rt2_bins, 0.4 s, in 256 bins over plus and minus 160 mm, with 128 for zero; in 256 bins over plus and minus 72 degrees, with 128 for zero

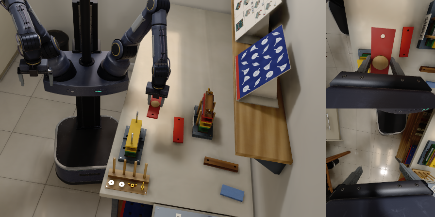R 392 -212 382, 0 0 -100, 0 100 0, 110. L 361 345 203, 0 0 -100, 31 95 0, 55. Base. Camera 1623 23 1535, -66 19 -72, 15 98 13

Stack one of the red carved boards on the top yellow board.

0 128 128 128 128 128 128 0 181 74 146 128 128 131 162 128 128 128
